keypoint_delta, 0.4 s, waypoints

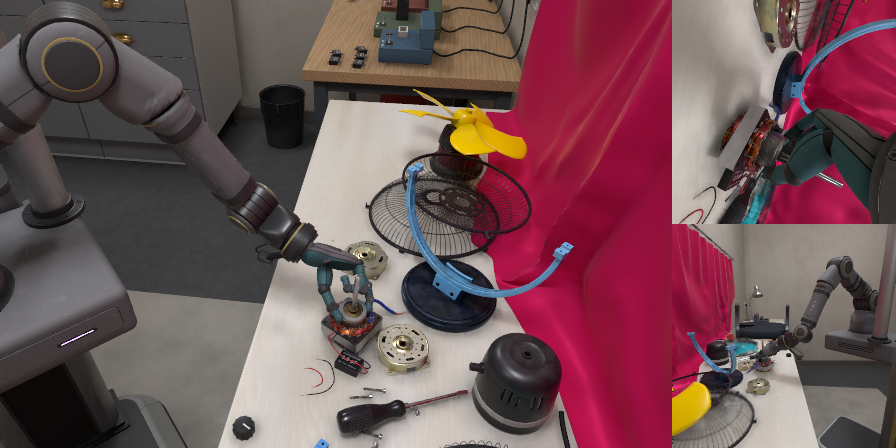R 30 582 519, 31 59 -75, 92 0 38, 24, tips 12 12 104, 12 61 105, 5 38 52. Camera 642, 0 63 78, 100 0 0

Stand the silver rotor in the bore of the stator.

R500508504517490499488490488t501528493i504473490m500500500
